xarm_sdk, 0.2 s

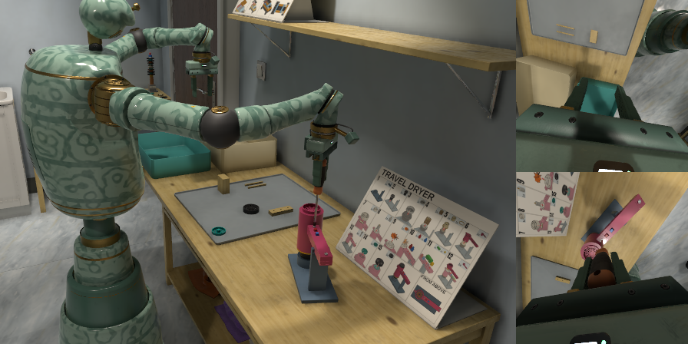R 511 -488 309, 1 0 -100, -81 -59 -1, 33. L 445 224 391, 0 -1 -100, -100 -1 0, 50. Base. Camera -168 -1437 792, 43 82 -38, 89 -45 3
right.set_servo_cartesian([510.6, -488.0, 309.3, -179.7, -0.4, -54.1])
right.set_gripper_position(251)
left.set_servo_cartesian([444.7, 223.8, 390.9, 179.9, -0.6, -89.6])
left.set_gripper_position(388)
base.move(0.0, 0.0, 0.0)

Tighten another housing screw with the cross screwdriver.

right.set_servo_cartesian([510.2, -489.1, 305.8, -179.7, -0.4, -66.6])
right.set_gripper_position(176)
left.set_servo_cartesian([445.1, 223.9, 390.7, 179.9, -0.5, -89.6])
